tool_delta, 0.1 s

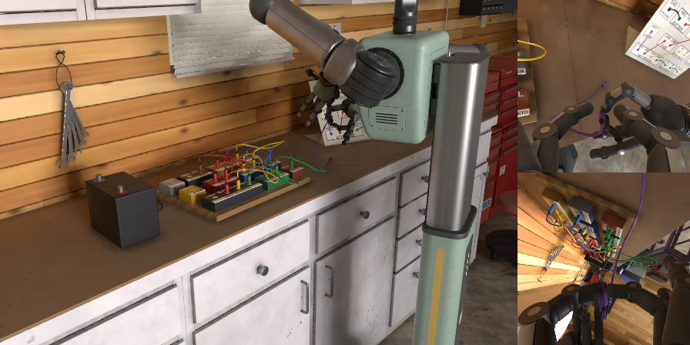R 251 467 1823, -79 42 -45, 62 52 -59, 6, tips 0 -14 129, 23 78 145, 0 10 129, -23 78 145. L 225 396 1808, 1 75 67, 78 -42 46, 25, tips 0 22 145, 23 -103 129, 0 -21 147, -23 -102 129. Base. Camera 658, -1 33 94, 100 2 0

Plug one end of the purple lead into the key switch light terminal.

R500500500500500500494t500507495i500500500m500488492r500500500 L500500500500500500499t500501500i500500500m500500500r500500500 B500500500
